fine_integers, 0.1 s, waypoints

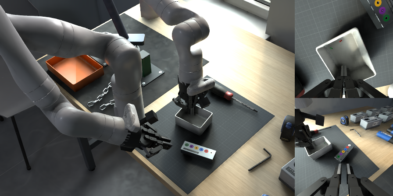R 185 -489 88, 74 27 -62, 32 -95 -3, 11. L 259 -300 36, 0 0 -100, -84 -54 0, 0. Camera 286 -1185 981, -13 69 -71, 99 11 -8
18486,-48916,8798,-26505,-4198,-12747,1098,25874,-30014,3626,27553,-15052,30,0

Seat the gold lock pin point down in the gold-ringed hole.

18531,-48895,8765,-26507,-4337,-12623,1100,26017,-30329,3083,27560,-15046,24,0
